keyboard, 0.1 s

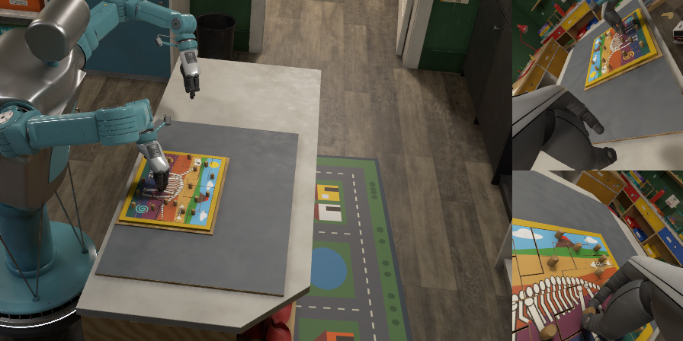R -205 1232 1504, 0 100 0, 47 0 -88, 2, tips 15 33 124, 16 56 125, 7 44 69. L -151 1164 1920, 0 100 0, -41 0 91, 13, tips 15 -27 125, 15 -66 126, 6 -43 74. Base. Camera 1271, 4 61 79, 100 -6 0

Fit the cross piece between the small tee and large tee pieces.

R> x1 thumb 0 -2 0 index 0 2 1
